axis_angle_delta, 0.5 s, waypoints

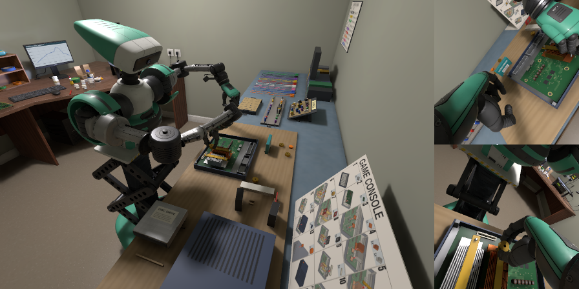R 378 88 76, -1 1 -100, -97 26 1, 18, tips 16 29 125, 24 62 125, 6 63 126, -10 40 66, -22 39 60. L 398 320 162, 1 1 -100, -91 42 -1, 13, tips 17 -27 106, 17 -67 108, 6 -43 74, -10 -41 66, -21 -39 60. Base. Camera 698 -702 644, -29 78 -55, 94 34 -1

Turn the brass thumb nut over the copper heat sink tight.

right position: 0.0 -0.1 -0.1; rotation: -0.32 -0.17 -0.93 1.4; gripper: 0.2; thumb: -0.1 1.2 -0.4; index: -0.1 -0.3 -0.2; middle: 0.0 -0.4 -0.3; ring: 0.0 0.0 -0.5; little: 0.1 0.1 -0.5
left position: 0.0 0.0 0.0; thumb: 0.0 0.0 0.0; index: 0.0 0.0 0.0; middle: 0.0 0.0 0.0; ring: 0.0 0.0 0.0; little: 0.0 0.0 0.0
base: 0.0 0.0 0.0
